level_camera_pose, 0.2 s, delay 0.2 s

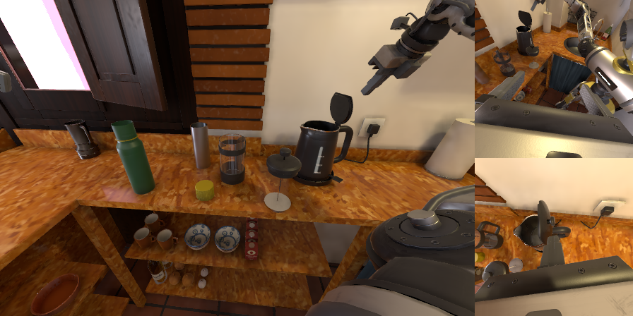R 386 78 536, -10 81 57, 97 -5 23, 0. L -253 23 144, 87 43 24, 23 8 -97, 110. Camera 417, 0 50 86, 100 0 0
R597520384490581557597495523000 L437506286587543524523508403110

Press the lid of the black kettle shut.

R601531391499580560600500502000
